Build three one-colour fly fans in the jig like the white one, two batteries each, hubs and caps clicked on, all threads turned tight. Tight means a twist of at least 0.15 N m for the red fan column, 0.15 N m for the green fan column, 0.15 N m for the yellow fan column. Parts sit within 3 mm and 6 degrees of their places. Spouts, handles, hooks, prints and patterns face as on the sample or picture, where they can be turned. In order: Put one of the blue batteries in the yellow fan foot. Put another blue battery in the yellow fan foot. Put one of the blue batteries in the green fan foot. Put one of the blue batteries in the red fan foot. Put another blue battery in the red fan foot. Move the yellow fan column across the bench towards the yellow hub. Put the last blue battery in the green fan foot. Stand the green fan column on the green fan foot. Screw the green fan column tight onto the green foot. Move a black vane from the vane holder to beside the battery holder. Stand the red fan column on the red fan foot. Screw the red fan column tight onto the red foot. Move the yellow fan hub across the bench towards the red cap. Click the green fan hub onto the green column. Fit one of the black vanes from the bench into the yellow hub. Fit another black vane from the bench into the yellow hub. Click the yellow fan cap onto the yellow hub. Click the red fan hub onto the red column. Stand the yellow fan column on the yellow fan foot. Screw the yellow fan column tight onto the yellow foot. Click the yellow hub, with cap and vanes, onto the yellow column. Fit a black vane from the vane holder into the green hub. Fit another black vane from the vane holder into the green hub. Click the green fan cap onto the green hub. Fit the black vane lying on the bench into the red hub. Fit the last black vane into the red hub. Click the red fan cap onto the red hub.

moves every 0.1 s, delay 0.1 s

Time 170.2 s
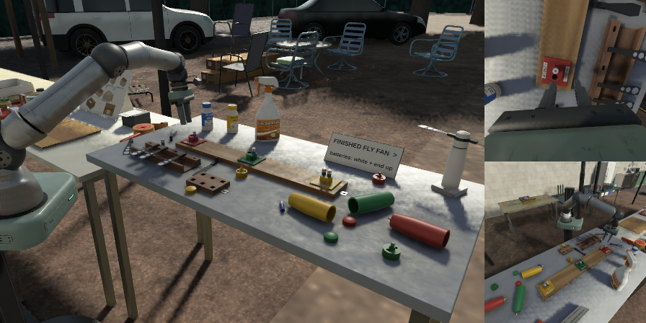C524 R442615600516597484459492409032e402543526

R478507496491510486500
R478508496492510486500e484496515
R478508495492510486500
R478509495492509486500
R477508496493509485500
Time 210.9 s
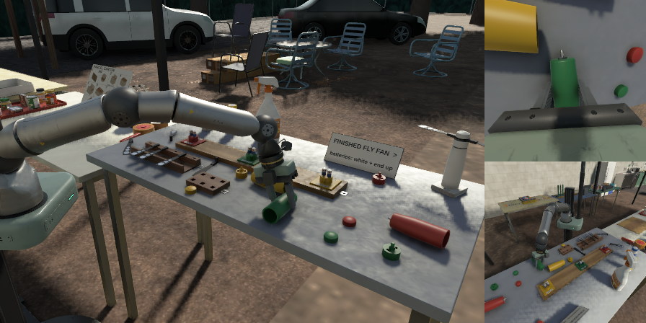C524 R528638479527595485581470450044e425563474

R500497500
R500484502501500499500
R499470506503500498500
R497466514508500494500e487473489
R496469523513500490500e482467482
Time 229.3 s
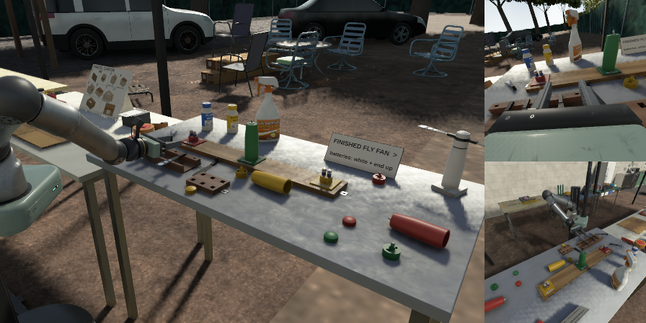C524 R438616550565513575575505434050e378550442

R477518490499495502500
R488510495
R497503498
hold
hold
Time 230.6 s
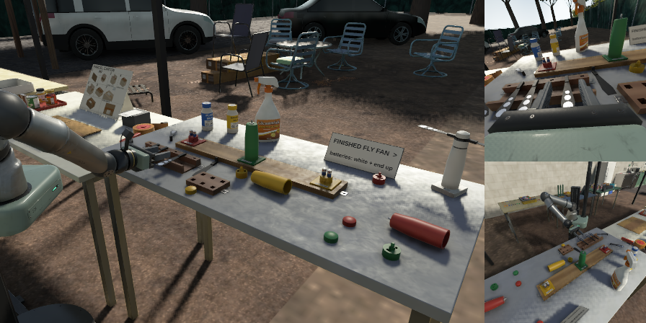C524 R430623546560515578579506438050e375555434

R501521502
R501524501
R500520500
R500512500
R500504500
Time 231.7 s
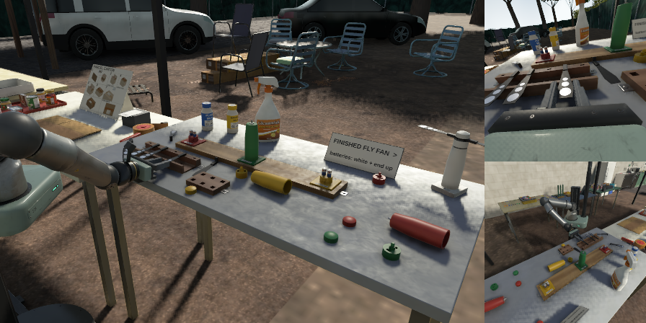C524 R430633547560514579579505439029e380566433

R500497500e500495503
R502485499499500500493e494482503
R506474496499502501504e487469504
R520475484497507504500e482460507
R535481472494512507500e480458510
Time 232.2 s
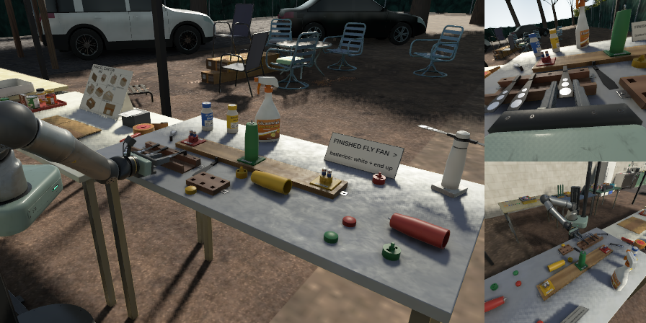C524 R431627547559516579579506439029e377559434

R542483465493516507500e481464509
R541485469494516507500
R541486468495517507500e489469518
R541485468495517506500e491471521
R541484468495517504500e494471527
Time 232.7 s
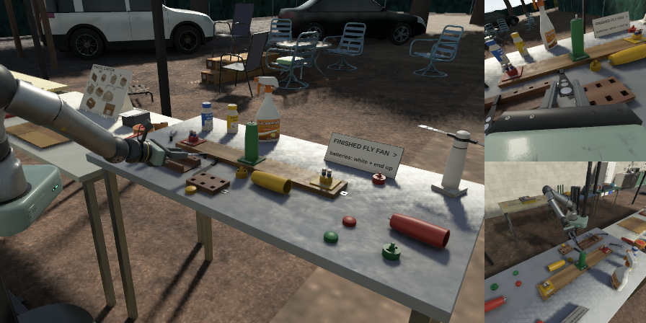C524 R452618530575532558559508420028e368540440

R541484467496517503500e498472532
R541484467497518502500
R541484467497518500500
R541483467497518499500
R540483466497518498500
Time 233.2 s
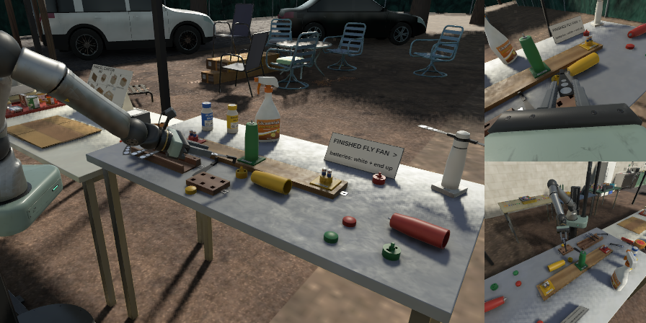C524 R475609513587539530530504405028e367527456

R539483467498518496500
R536485470499516495500
R526496479499512496500
R514507488499507498500
R506509494
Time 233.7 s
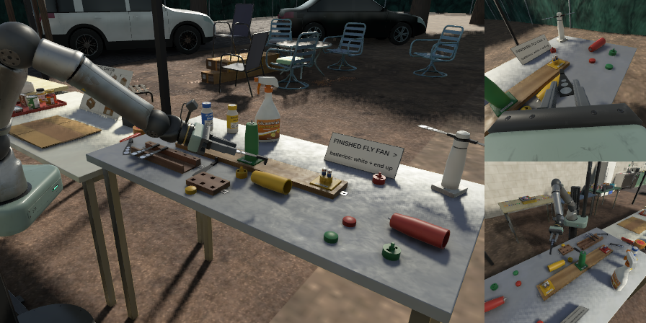C524 R494601497594534502502501400028e373526467

hold
hold
hold
hold
hold
B504497500
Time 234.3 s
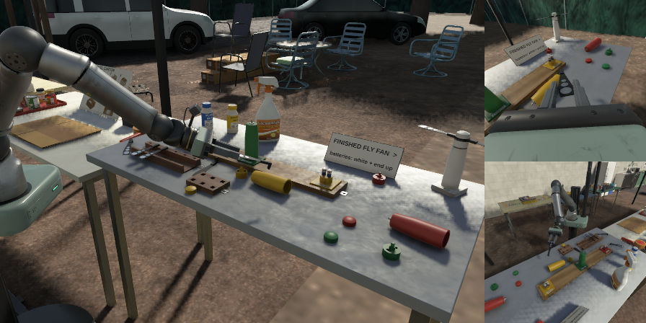C524 R496603495594534499499500400028e375527467

B513489500
B525480500
B535473500
B538470499
B535472499
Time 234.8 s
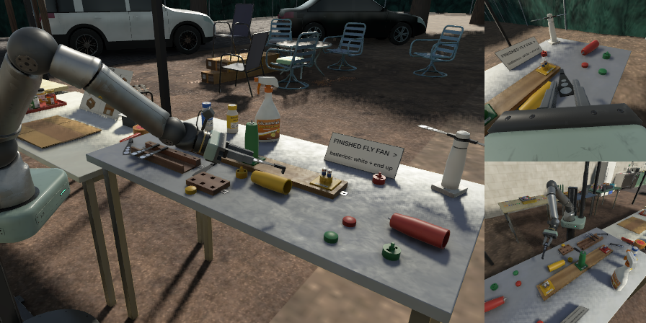C524 R507604486594534499499500400028e385527460

B523481500
hold
hold
hold
R501501499
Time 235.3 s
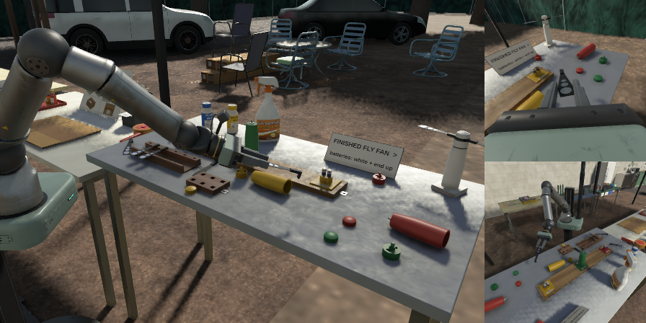C524 R515603480594534499499500400028e395527451

hold
hold
hold
R503487497
R508477492500501499500
R519488480500502498500
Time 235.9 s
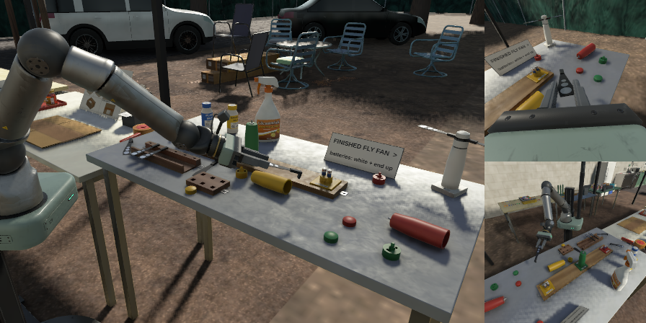C524 R516601479594534499499500400028e394527452

R531507469500503497500
R537516463500503496500
R536515464500503496500
R535515464500503496500
R535515464500503496500
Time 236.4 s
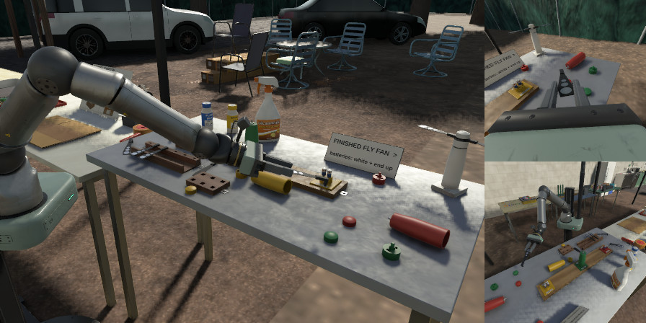C524 R532603463596529495494500400028e402538445

R535515464500503495500
R536515464500503495500
R536516464500503496500
R536515465500503495500
R535514466500503495500
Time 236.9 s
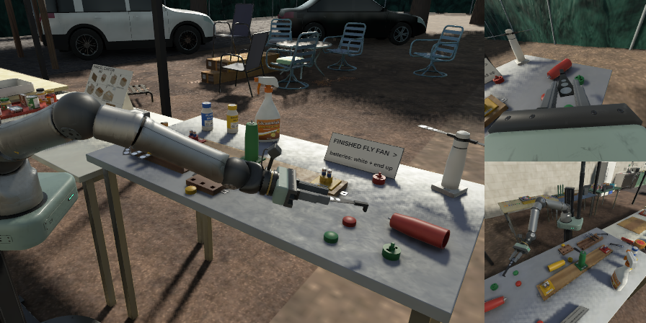C524 R551611444597522489489501401028e413560439

R532515468500503496500
R522517477500502497500
R512518488500501498500
R504511495
hold
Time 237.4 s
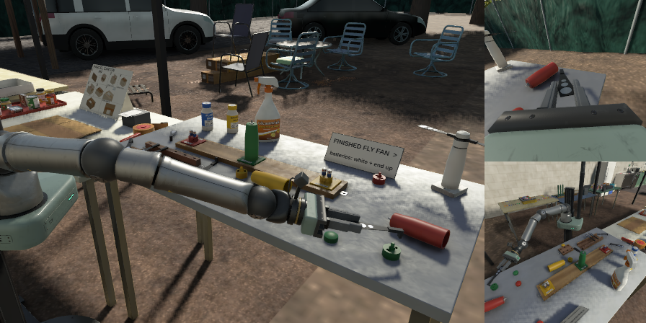C524 R566620430598516485485502401028e421585441

hold
hold
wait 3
R499500501
hold
hold
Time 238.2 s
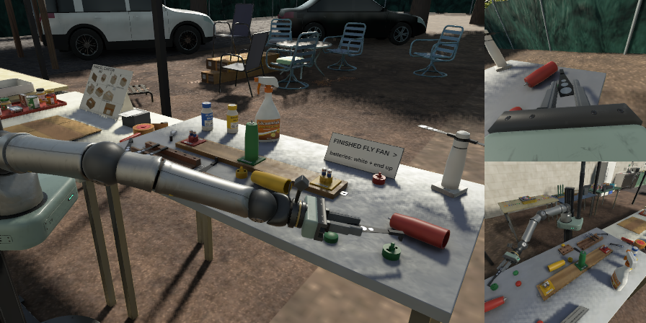C524 R565621430598515485485502401028e422586441

hold
R501508500
R500515500
R495513501501500502500e498497498
R487504500501500504500e496478495
R482498500500500506500e490466493
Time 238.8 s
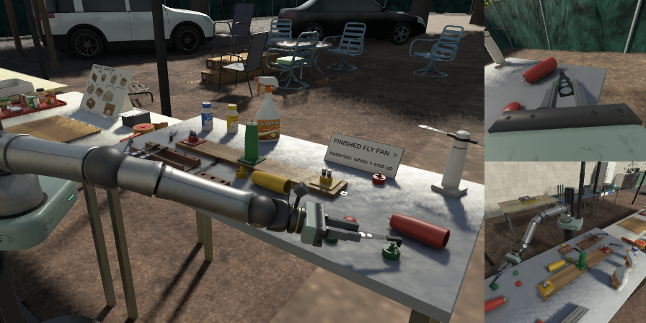C524 R565626430598516485485503401028e421587441

R479497499500500507500
R477497500500500506500
R476499501
R476500501
R477500501
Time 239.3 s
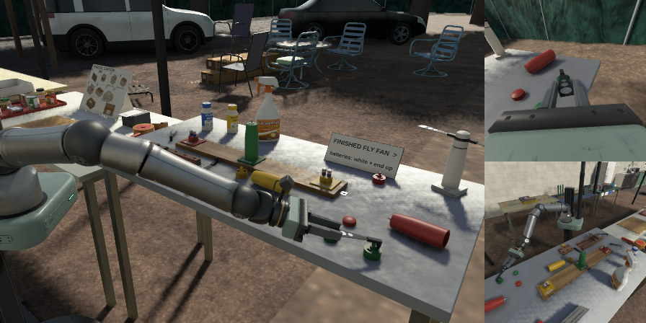C524 R553624430596525485484501401028e415570435

R477499501
R478498501
R483495501
R489489500
R496484501
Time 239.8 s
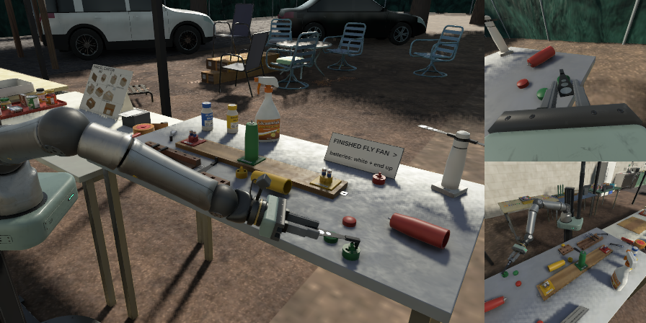C524 R541623430596525485484501401028e408562429

R500481500
R502489500
R501496500
hold
R500500500
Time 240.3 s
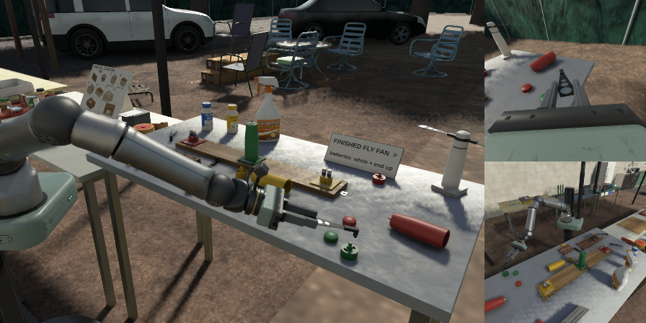C524 R540617430596525485485501401028e406557430

hold
hold
hold
R500501499
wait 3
R501487502
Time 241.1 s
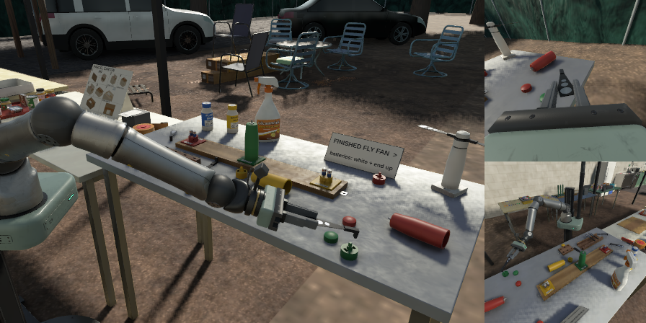C524 R540617430596525485485501401028e406557430

R503478506500498500500
R509487520500494500500
R517505533500490500500
R520514541500489499500e515525503
R520515541500488498500e515529503
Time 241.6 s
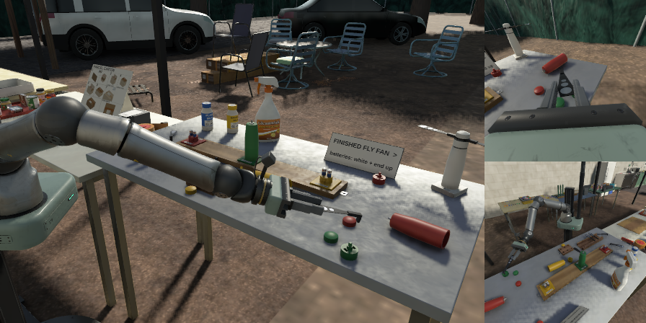C524 R546614441597525495495501400028e407558431

R519515539500489498500e514533501
R517516535500490498500e512535500
R510516523500493498500
R505516511
R501510504
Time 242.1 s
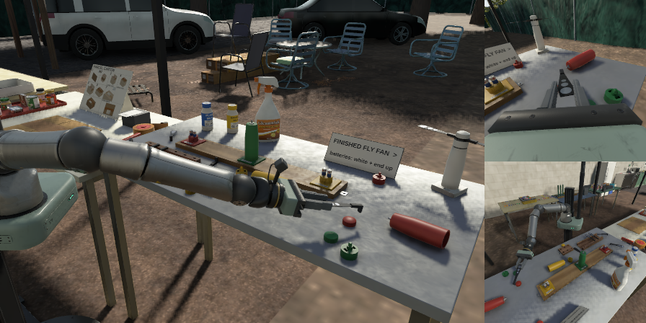C524 R554622458597522512512501401028e415574433

R500504502500499500500
hold
hold
hold
hold
R500508500
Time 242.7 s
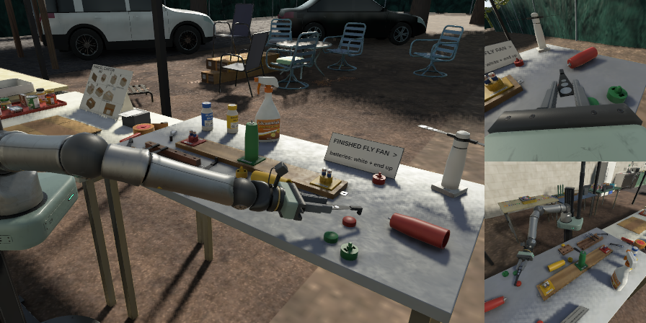C524 R554624458597522512513501401028e415577432

R499516500
R492514498
R485506496500501501500
R480500494500500502500
R477499495500500503500
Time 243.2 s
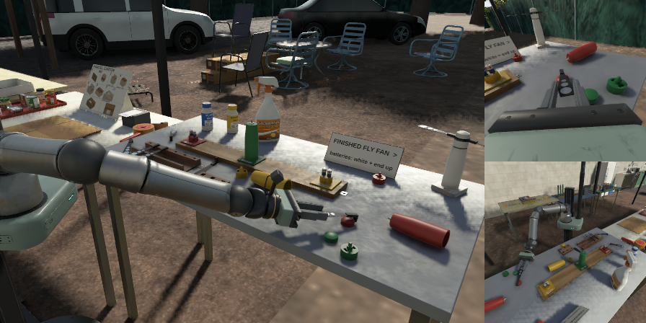C524 R550629457597523512512501401028e414579429

R476499493
R476500495e486485488
R476500494e485487487
R476499494e485489487
R477500494
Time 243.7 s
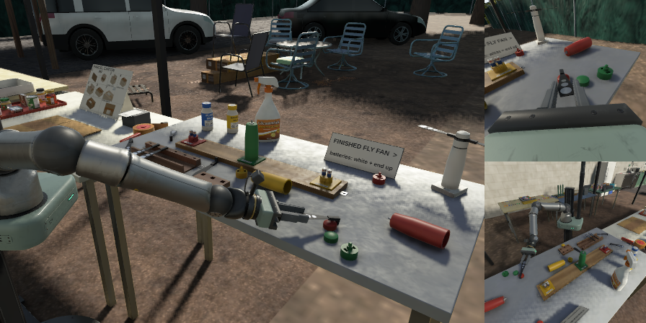C524 R537629454596525512512501401028e406570422

R477500495
R476500495
R476500494
R477500494
R478499494
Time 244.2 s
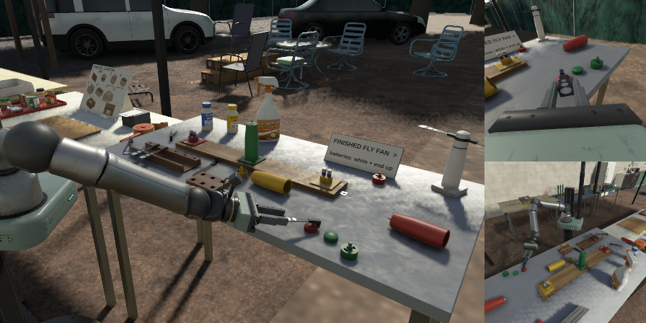C524 R524629451596525512512501401028e397565415

R481495496
R486490497
R494484498e492483502
R501482499
R502488501
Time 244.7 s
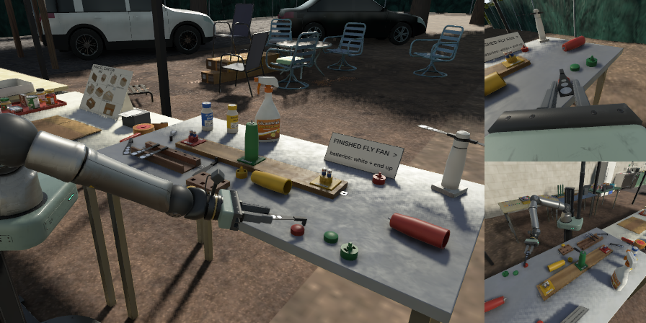C524 R515624449596525512512501401028e390559412

hold
R500499500
hold
hold
hold
R516500504500502500500
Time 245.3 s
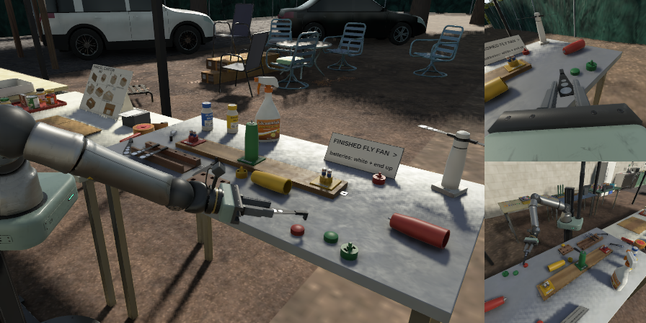C524 R516621449596525512512501401028e390557413

R533500507500503499500
R545501511500505498500
R548500510500506497500
R551499513500506497500e538516536
R551499512500506497500e537518539
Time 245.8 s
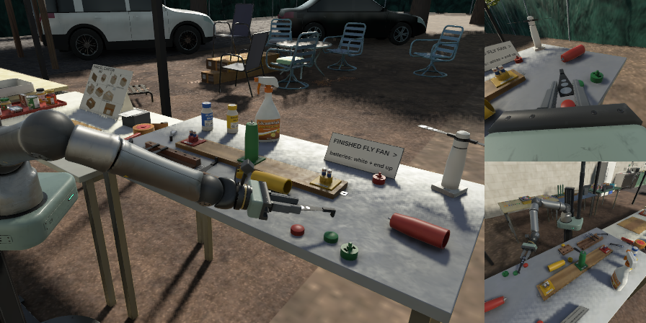C524 R536621454597522505505501400028e403562423

R551499512500506497500
R552500512500506497500
R552500512500506497500
R549500511500506496500
R539499509500505497500
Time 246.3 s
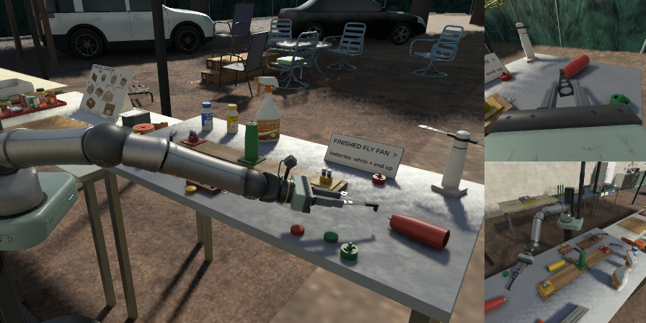C524 R565621460598517495494502400028e422577446

R528500507500503498500
R515498504
R505500501500501499500
hold
hold
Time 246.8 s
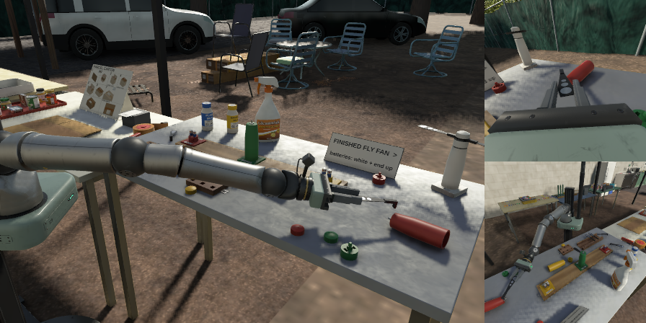C524 R575621463599514491490502401028e429591463

R500508500
R500516500
R500518501
R499514500
R498511498
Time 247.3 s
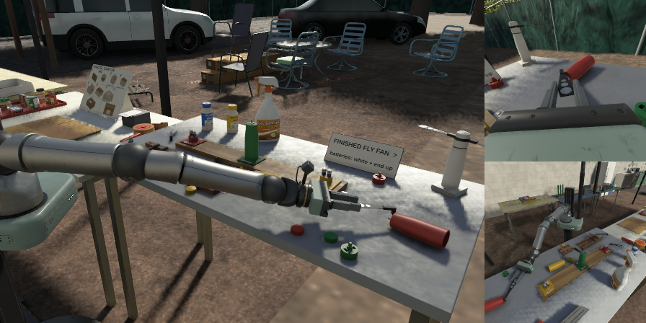C524 R575627463599514491490502401028e429596464

R497507497
R496502496500501501500
R495499495
R494499495500501501500
R494500495
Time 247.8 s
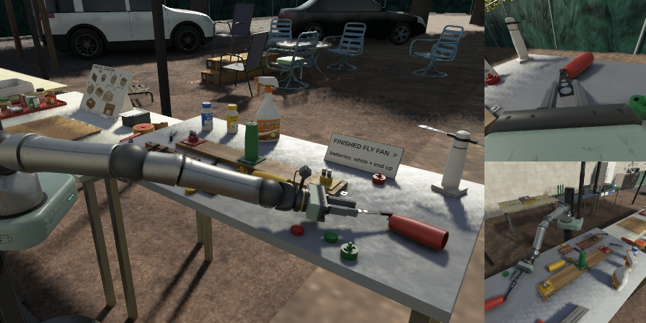C524 R573629461598515490489502401028e429595461

R494499495500500502500
R494499495500500502500
R494499495500501501500
R495499495500501501500
R495499495500501502500
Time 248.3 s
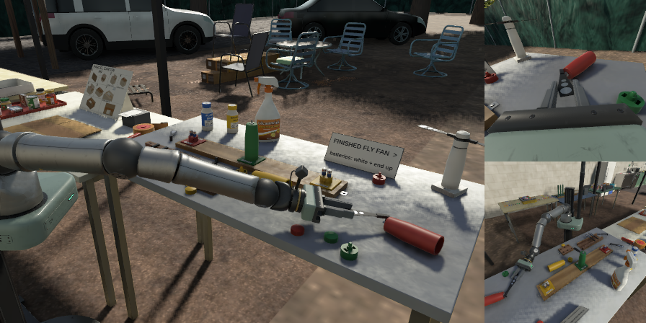C524 R569628458598517488488502401028e427589456

R494499495
R494498495500500502500
R494498495500501502500
R494499496
R494499496500501501500e498489498
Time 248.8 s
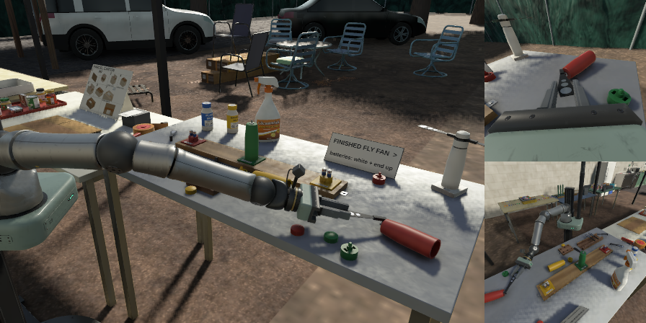C524 R566628456597520487486501401028e426584452

R495499495500500502500
R496499497500500502500
R497500498
hold
hold
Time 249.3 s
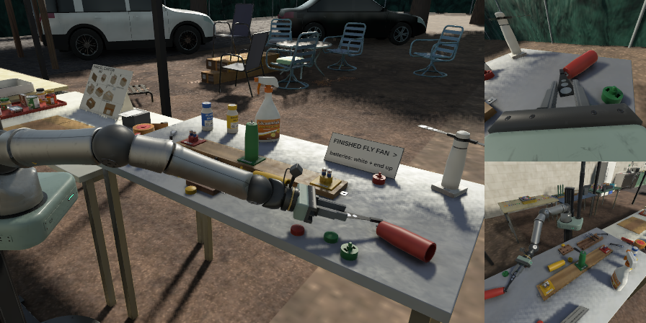C524 R564627454597522487486501401028e425579451

hold
hold
hold
hold
hold
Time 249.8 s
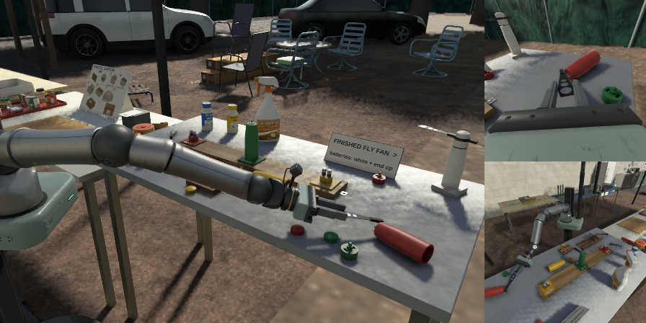C524 R564627454597522486486501401028e425579451

hold
hold
R497499498
R495499497500501500500
R493499495500501501500
R493500496
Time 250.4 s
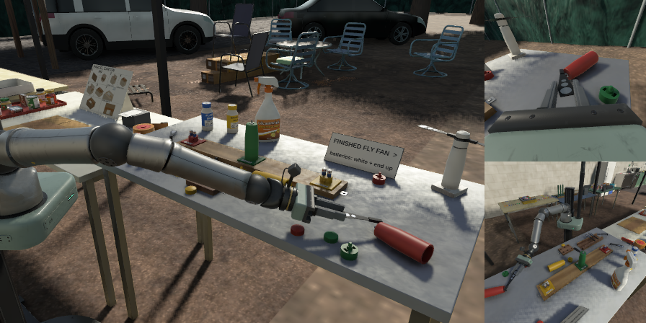C524 R563627453596522486485501401028e424578450

R493499495500501501500
R494499496
R494500496
R493500496501501501500
R493499497
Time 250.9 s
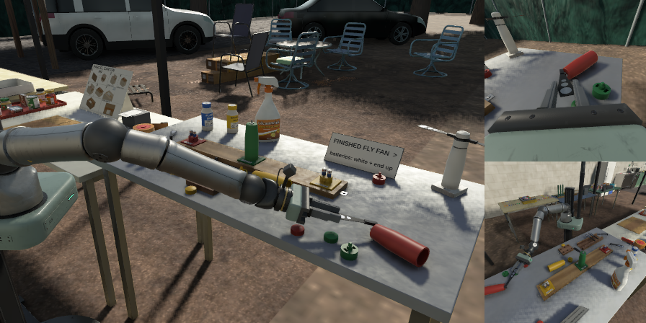C524 R559627450596524485484501401028e422574447

R493499496
R494499495500501501500
R495497497
R497489499
R500481499
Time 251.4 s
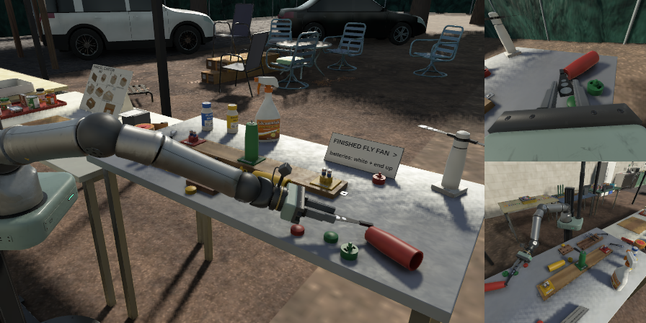C524 R555625449595525483482501402028e420570445

R502474499
R504473496
R508484480499502497500
R513497464499504495500
R516506452499506494500
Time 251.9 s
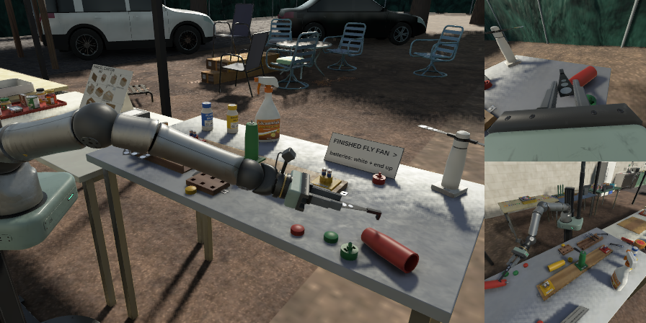C524 R558615443596523481480501402028e419565446

R516505450499506493500
R514506455499505493500
R512505461499504494500
R508504472500503496500
R505503481500502497500
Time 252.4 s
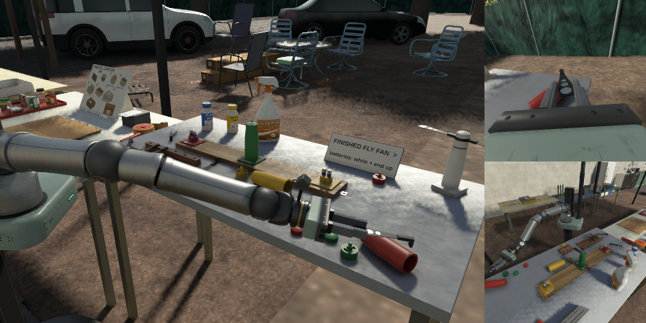C524 R566617419595512472472502404028e423586443

R503500491
R501500498
R500500500500501500500
hold
hold
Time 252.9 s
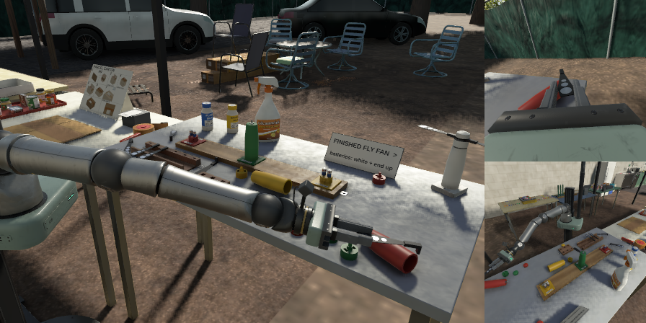C524 R567618415595510471470503405028e424592445

R499506499
R499512500500499500500
R498513501500499501500
R497509502
R496504506500499502500
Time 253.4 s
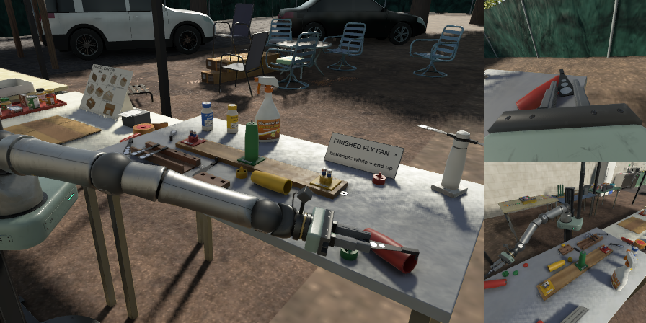C524 R566622415595511471471503404028e424594445

R495500509501499503500
R493498510
R492500510500499501500
R493500510e497486495
R494499511500499500500e496486498
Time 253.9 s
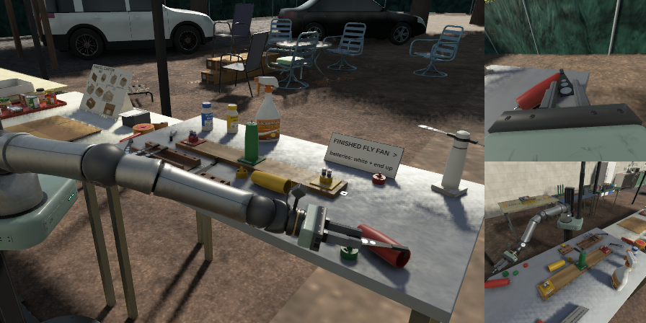C524 R563623420595514473472502404028e421587441

R495500511500499500500
R495500509500499500500
R497501506
hold
hold
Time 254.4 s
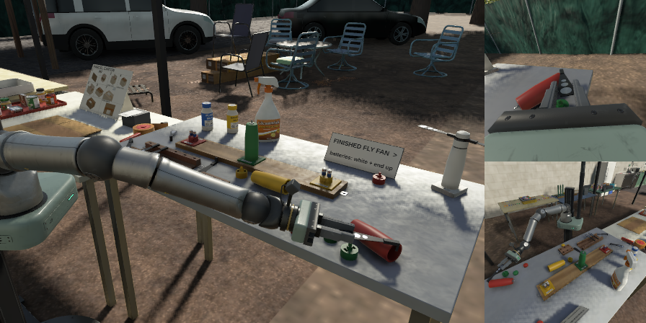C524 R561623425596514474473502404028e420582439

R500499500
hold
R500500501500499500500
R498500506
R496499511500499500500
R496499515500498500500
R496500515
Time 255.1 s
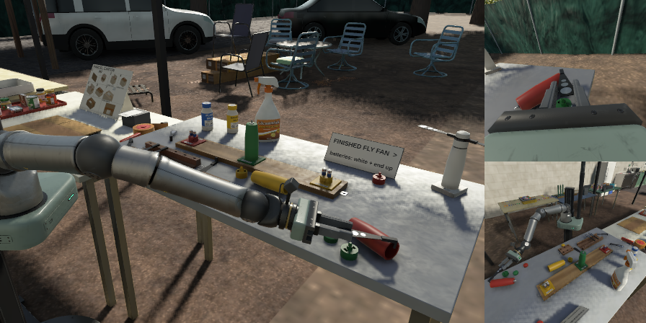C524 R560622427596514475475502403028e420580439

R497501514500498500500
R497500515500498500500
R498500515500498500500
R499500515500498500500
R499500513
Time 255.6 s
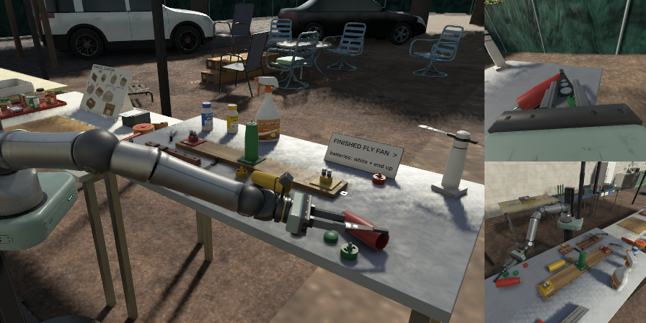C524 R558622436597514479478502402028e419577439

R499500511500499500500
R499500507500499500500
hold
hold
hold
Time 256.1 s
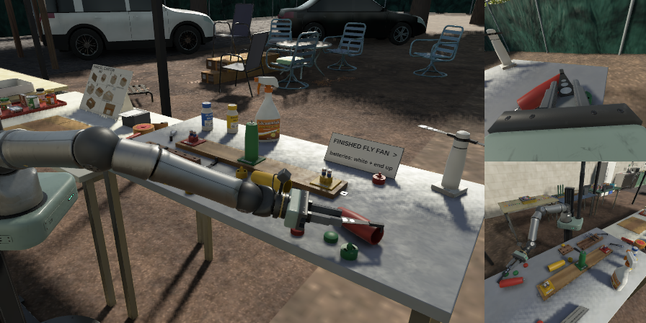C524 R557622440597514480480502402028e419576439

R502501507500499500500
R504501515500498500500
R503501519500498500500
R501500517500498500500
R500500517500498500500
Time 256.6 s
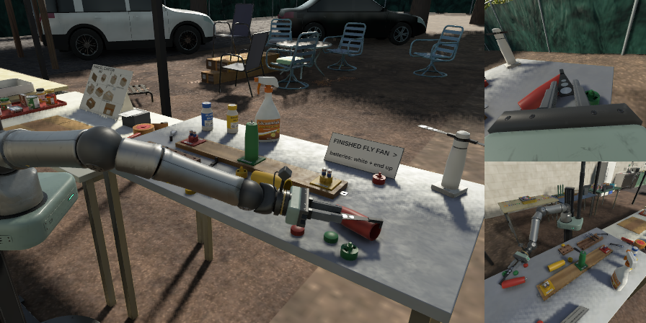C524 R559623446598514483482502402028e420577441

R499500518500498500500
R498500518500498500500
R497500517500497500500
R497500516
R497499512500498500500
